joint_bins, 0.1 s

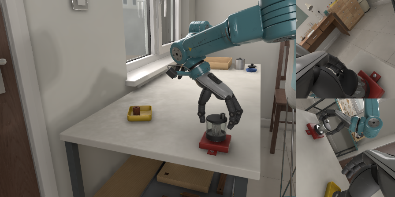R joints 61 53 -52 115 71 -49 -28, 541 -147 151, 42 9 -90, 26 94 22, 44, tips 15 17 124, 21 76 125, 4 77 125. L joints 98 11 -107 70 109 -106 -155, 472 126 74, 0 0 -100, 83 -56 0, 64, tips 16 -6 124, 21 -86 125, 4 -86 126. Torso joints 228. Base. Camera 659 758 350, 1 -95 -30, -100 1 -4

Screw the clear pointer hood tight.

128 128 128 128 128 128 128 118 128 128 128 128 128 128 128 128 128 125 135 134 125 139 136 156 170 129 128 128 128 128 128 128 128 128 128 128 128 128
